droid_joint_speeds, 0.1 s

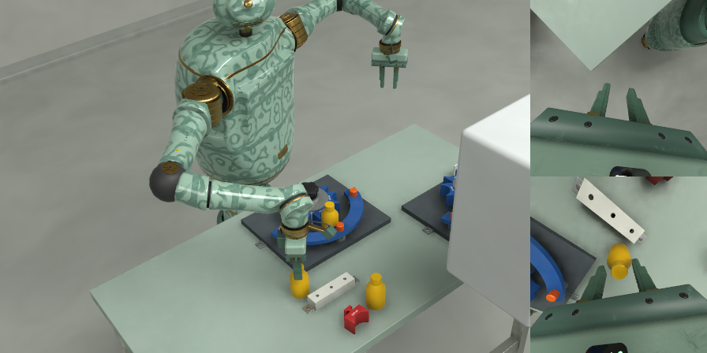R joints 89 75 -96 105 112 -93 33, 423 -417 74, 0 0 -100, 43 -90 0, 46. L joints 118 91 -113 127 124 -108 -5, 336 404 150, 0 -1 -100, -97 -24 0, 30. Torso joints 350. Base. Camera 1029 -1441 1244, -44 67 -59, 86 50 -8

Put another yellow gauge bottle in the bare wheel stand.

[0.01, -0.01, 0.01, 0.00, 0.02, -0.02, 0.01, 1.00, 0.00, 0.00, 0.00, 0.00, 0.00, 0.00, 0.00, 0.72, 0.000, 0.000, 0.000, 0.00]
